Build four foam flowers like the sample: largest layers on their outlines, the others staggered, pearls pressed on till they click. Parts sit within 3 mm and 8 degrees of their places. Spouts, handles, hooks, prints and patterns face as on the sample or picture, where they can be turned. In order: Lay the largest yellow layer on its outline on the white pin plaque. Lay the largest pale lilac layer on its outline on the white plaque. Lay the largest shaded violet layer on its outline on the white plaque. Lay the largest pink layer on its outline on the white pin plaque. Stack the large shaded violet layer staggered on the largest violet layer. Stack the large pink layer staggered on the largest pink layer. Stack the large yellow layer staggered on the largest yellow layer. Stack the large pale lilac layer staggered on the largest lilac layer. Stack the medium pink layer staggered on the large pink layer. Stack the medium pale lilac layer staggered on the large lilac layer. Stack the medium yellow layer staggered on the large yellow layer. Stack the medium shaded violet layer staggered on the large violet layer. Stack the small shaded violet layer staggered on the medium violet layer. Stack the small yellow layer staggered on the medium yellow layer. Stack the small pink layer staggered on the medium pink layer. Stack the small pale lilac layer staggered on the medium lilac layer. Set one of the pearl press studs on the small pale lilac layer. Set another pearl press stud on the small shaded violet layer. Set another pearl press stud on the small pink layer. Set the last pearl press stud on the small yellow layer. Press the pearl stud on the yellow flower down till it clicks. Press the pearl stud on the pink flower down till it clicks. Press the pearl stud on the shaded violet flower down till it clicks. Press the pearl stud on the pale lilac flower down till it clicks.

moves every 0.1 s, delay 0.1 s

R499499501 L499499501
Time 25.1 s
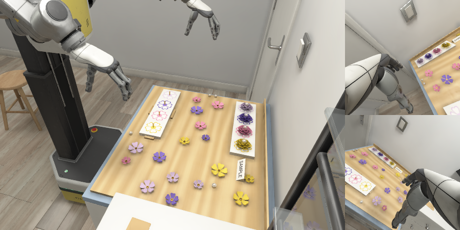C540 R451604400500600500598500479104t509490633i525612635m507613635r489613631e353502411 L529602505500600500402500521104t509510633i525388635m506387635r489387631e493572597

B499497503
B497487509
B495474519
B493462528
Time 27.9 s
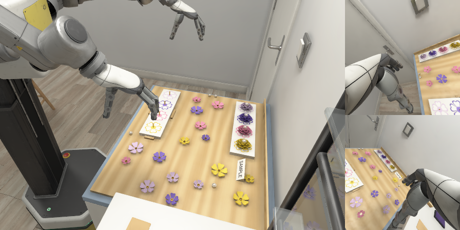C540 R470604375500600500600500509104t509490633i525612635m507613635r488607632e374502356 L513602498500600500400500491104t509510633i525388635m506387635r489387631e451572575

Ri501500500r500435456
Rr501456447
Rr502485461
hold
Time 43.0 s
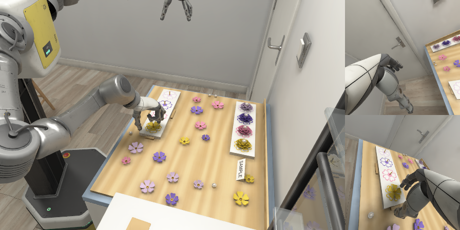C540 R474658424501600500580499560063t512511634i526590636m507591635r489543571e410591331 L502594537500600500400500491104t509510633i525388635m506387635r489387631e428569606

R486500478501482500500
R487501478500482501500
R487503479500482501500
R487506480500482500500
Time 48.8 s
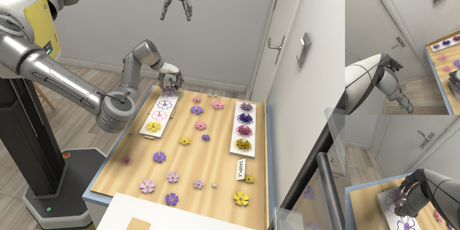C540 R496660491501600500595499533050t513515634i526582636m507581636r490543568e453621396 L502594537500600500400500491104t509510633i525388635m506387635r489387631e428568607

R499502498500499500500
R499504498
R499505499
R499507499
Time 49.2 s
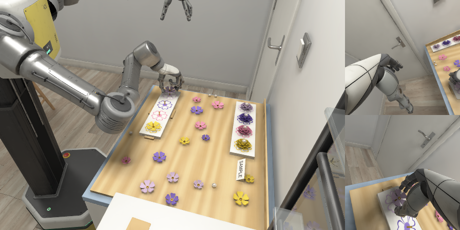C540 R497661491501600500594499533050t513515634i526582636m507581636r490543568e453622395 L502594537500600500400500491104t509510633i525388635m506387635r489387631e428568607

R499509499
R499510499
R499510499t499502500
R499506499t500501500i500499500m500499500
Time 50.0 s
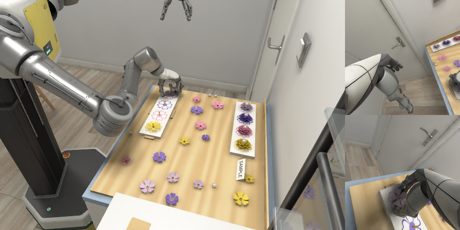C540 R496667491501600500594499533052t513514634i526583636m507582636r490543568e451625395 L502594537500600500400500491104t509510633i525388635m506387635r489387631e428568607

Rt499497500i500503500m500503500
Rt499495500i500507500m500507500r500500501
Rt499497500r500500502
Rt500499500r500500502
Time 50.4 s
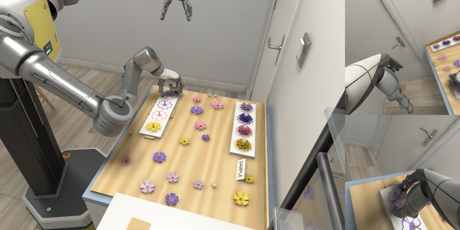C540 R496667491501600500594499533063t512510634i526589636m507589636r490543569e451625395 L502595537500600500400500491104t509510633i525388635m506387635r489387631e428568607

Rt500502500r500500502
R500494499i500500499
R503484497
R510477491e508484493
R520479482500499500500e508480486
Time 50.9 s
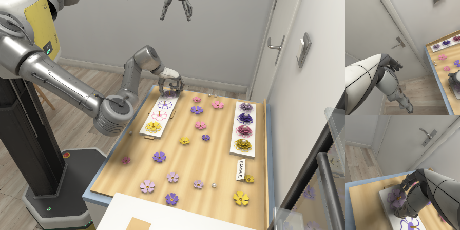C540 R498663490501600500594499533062t512512634i526590635m507590636r489543571e453622394 L502595537500600500400500491104t509510633i525388635m506387635r489387631e428568607

R529485474500498500500t500499500i500501501m500501500
R534492470
R535497468500499499500
R535500468500499499500
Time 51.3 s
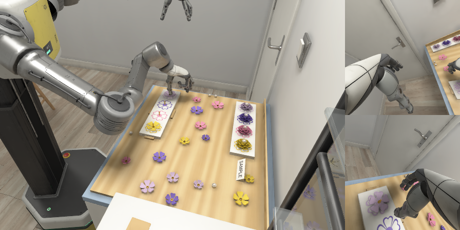C540 R510658480501600500594499535064t512511634i526591636m507591636r489543571e454615386 L502594537500600500400500491104t509510633i525388635m506387635r489387631e428568607

R534503470500498500500
R533509472
R526514477
R515518486500499499500e498503499
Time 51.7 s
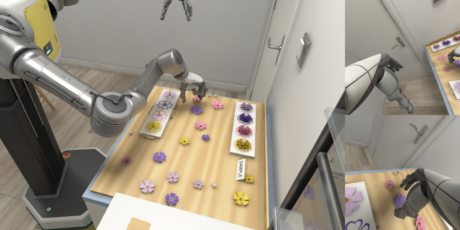C540 R522660469500600500593500537064t512511634i526591636m507591636r489543571e453613382 L502594537500600500400500491104t509510633i525388635m506387635r489387631e428568607

R505516494e498504501
R501509498
hold
hold
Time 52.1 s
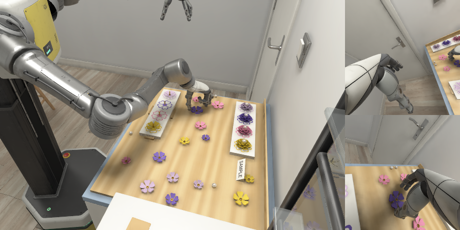C540 R527666465501600500592499538064t512511634i526591636m507591636r489543571e452614382 L502594537500600500400500491104t509510633i525388635m506387635r489387631e428568607

hold
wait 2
R498498500
hold
R499499500
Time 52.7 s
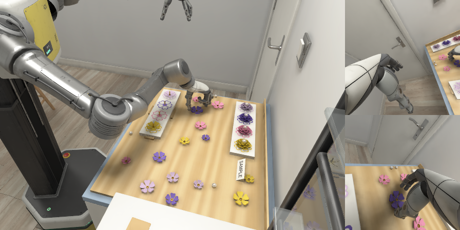C540 R527666466501600500592499538064t512511634i526591636m507591636r489543571e452614382 L502594537500600500400500491104t509510633i525388635m506387635r489387631e428568607

hold
R499499500
R499499500
R499502500
R499506499
R498510499
R498510500t500501500m500498500
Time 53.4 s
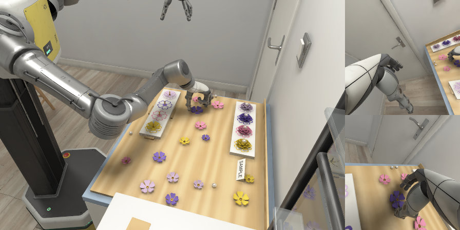C540 R527668466501600500592499538064t512511634i526591636m507591636r489543571e452615382 L502594537500600500400500491104t509510633i525388635m506387635r489387631e428568607

R499508500t501504500i500496500m500495500
R500504499m500495500
R499502499t501504500i500496500m500495500
Rt501504500i500495500m500494500
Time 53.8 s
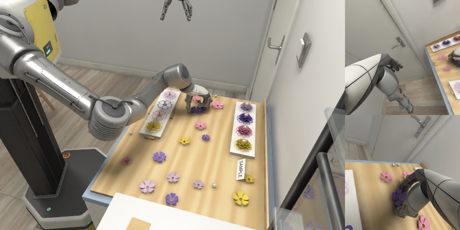C540 R527671466501600500592499538057t513514634i526588636m507586636r489543571e451617383 L502594537500600500400500491104t509510633i525388635m506387635r489387631e428568607

Ri500495500m500494500
Rt500499500i500494500m500499500
Rt500499500i500493500
Rt500503499i499498499m500498499r500500499
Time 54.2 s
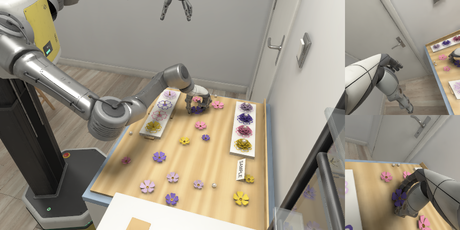C540 R527671466501600500592499538053t513514634i526582636m507583636r489543571e451617383 L502594537500600500400500491104t509510633i525388635m506387635r489387631e428568607

Rr500500498
R498492499m500498500
R497482500m500498500
R489473502
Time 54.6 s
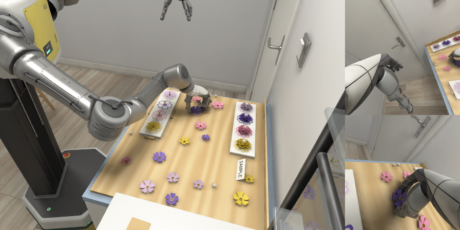C540 R527671466501600500592499538052t513514634i525582635m507582635r490543570e451616383 L502595537500600500400500491104t509510633i525388635m506387635r489387631e428568607

R477470504501501500500
R466475506e499494491
R460484507500501500500
R456493508
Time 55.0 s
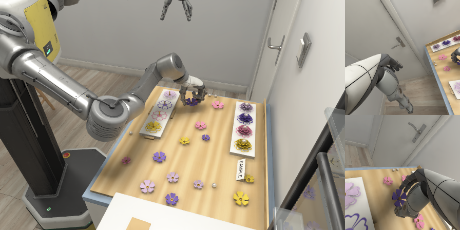C540 R519660467501600501593498537051t513515634i525582635m507582636r490543569e451613379 L502594537500600500400500491104t509510633i525388635m506387635r489387631e428568607

R454497508
R455500508
R457500508
R466503506500501501500e496508501
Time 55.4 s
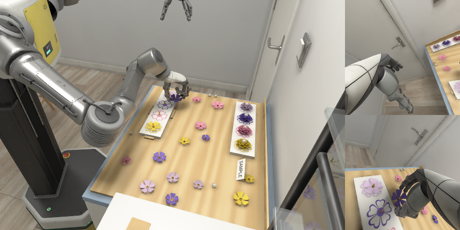C540 R499658471502600501593498537051t513515633i525582635m507582636r490543569e447619376 L502594537500600500400500491104t509510633i525388635m506387635r489387631e428568607

R476504504
R488504502
hold
hold
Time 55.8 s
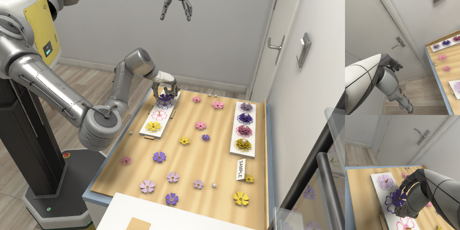C540 R491660472501600501593498536051t513515633i525582635m507582636r490543569e446620376 L502594537500600500400500491104t509510633i525388635m506387635r489387631e428568606

R499499500
hold
R498500500
R498502499500499500500
R499504499
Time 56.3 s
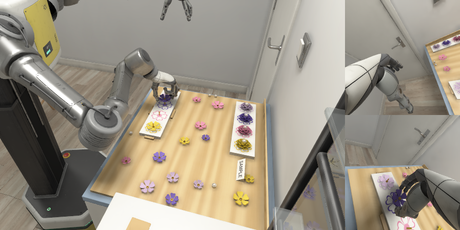C540 R491660473501600501593499536051t513515633i525582635m507582636r490543569e446620376 L502594537500600500400500491104t509510633i525388635m506387635r489387631e428568606

R499505499
R499507500
R499509500
R499510500
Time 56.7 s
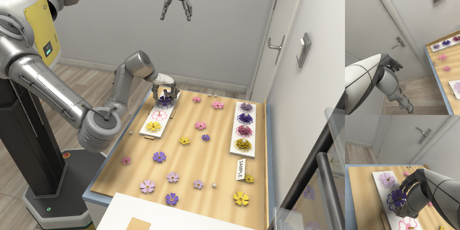C540 R491663472501600501593499537051t513515633i525582635m507582636r490543569e445622376 L502594537500600500400500491104t509510633i525388635m506387635r489387631e428568606

R499510499t499502500r500500499
R499507499t500501500m500499500
R499503499t500499500i500501500m500501500r500500501
R499500500r500500501
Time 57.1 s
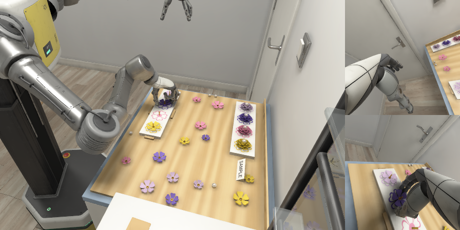C540 R491667472501600501593499537051t513515634i525582635m507582636r490543569e444624376 L502594537500600500400500491104t509510633i525388635m506387635r489387631e428568606

Rt500499500i500502500m500501500
Rt500498500m500501500
Rt500497500i500503500m500503500
Rt499496500i500504500m500504500
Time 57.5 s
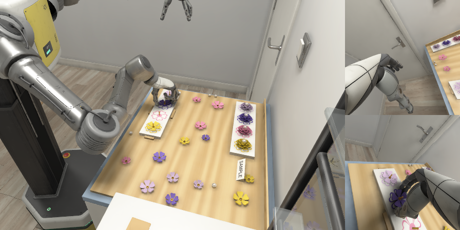C540 R491667472501600501593499537055t512513633i525584635m507584636r490543570e444624376 L502594537500600500400500491104t509510633i525388635m506387635r489387631e428568606

Rt500498500i500505500m500506500
Rt500500501r500500501
Rt500501500
R500496500r500500501
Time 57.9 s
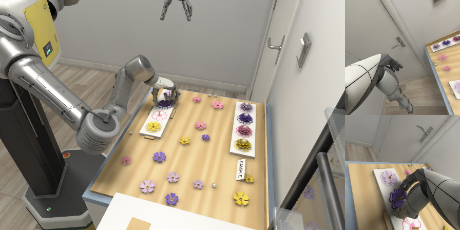C540 R491667472501600501593499537062t512511634i525589635m507590636r490543570e444624376 L502594537500600500400500491104t509510633i525388635m506387635r489387631e428568606

R503486500500499500500t500501500r500500501
R510478500500496500500
R524478501500492500500
R536484502500490500500t500499500i500502500m500501500e515476502
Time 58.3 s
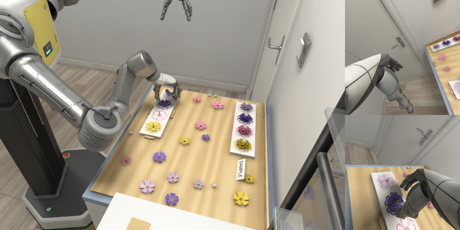C540 R496660473501600500591499542061t512512634i525589635m507590636r489543571e447619376 L502594537500600500400500491104t509510633i525388635m506387635r489387631e428568606

R543491502500489500500e515476504
R547495501500488499500m500501500e515478508
R551498502501486499500
R554499502501485499500
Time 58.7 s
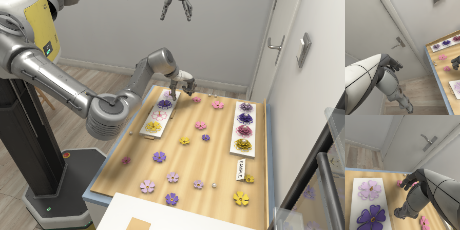C540 R512658474500600500584500555064t512511634i525591635m507591636r489543571e452611378 L502595537500600500400500491104t509510633i525388635m506387635r489387631e428568606

R556499502501485499500
R555499503500485499500
R552500503500487499500
R547503503500488499500
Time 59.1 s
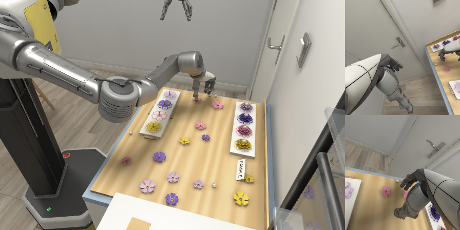C540 R535658475500600500570500572064t512511634i525591635m507591636r489543571e459602387 L502594537500600500400500491104t509510633i525388635m506387635r489387631e428568607

R542509501501488499500
R533514501501489499500
R520518501500492499500
R508517500500495499500
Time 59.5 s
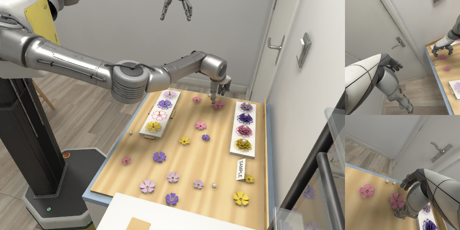C540 R552664476500600501557499582064t512511634i525591635m507591636r489543571e465599407 L502595537500600500400500491104t509510633i525388635m506387635r489387631e428568607

R501509499
hold
hold
hold
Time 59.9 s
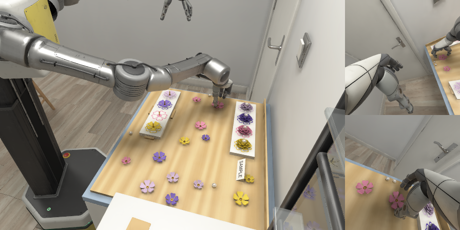C540 R552666476500600501555499583064t512511634i525591635m507591636r489543571e465600409 L502594537500600500400500491104t509510633i525388635m506387635r489387631e428568607

hold
R498503499
R498507498
R498510498
R498510499t500502500i500498500m500498500
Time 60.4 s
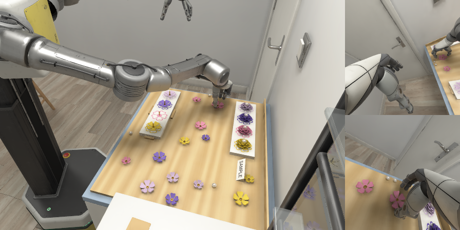C540 R552668476500600501555499583064t512511634i525591635m507591636r489543571e465601410 L502595537500600500400500491104t509510633i525388635m506387635r489387631e428568607

R498507500t501505500i500495500m500495500
R498504500t501505500i500495500m500495500
Rt501505500i500495500m500495499
R498501499i500495500m500495500
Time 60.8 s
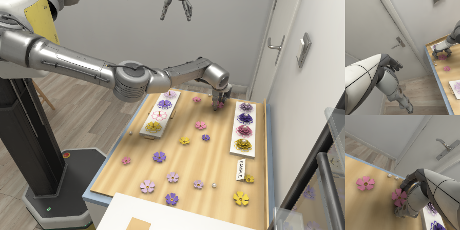C540 R552671476500600501555499583057t513514634i525586635m507587636r489543571e465603411 L502594537500600500400500491104t509510633i525388635m506387635r489387631e428568607

Ri500495500m500495500
Rt500501500i500500501m501500500
Rt500502500i500501500r500500499
Rm500501500r500500498
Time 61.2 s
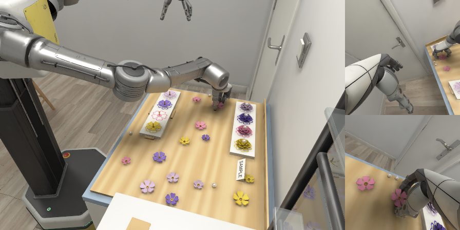C540 R552671476500600501555499583054t513514634i525584635m507584635r489543571e465603412 L502594537500600500400500491104t509510633i525388635m506387635r489387631e428568607

R498499499t500504500i500499500m499499500
R497491499
R495482498500501500500r500500499
R487472495500505499500m500498500e502487472
R477470492500509500500t500502500e497487459
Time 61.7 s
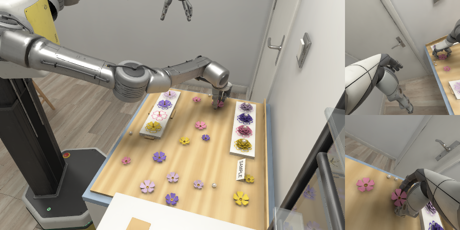C540 R552667476500600501556499583053t513515634i526584636m506584635r490543569e465600405 L502595537500600500400500491104t509510633i525388635m506387635r489387631e428568607

R467476488500511500500t500502500
R460485486501511500500t500502500
R455493484501511500500
R452498483501512501500
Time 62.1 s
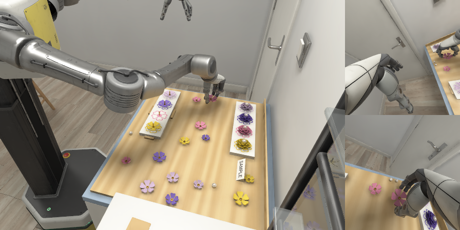C540 R538658471502600501568498573052t513515634i525583636m507583636r490543569e459599385 L502594537500600500400500491104t509510633i525388635m506387635r489387631e428568607

R449500483500513501500
R446500482500514501500
R445500481500514501500
R445500481500514501500t500503500i500498500
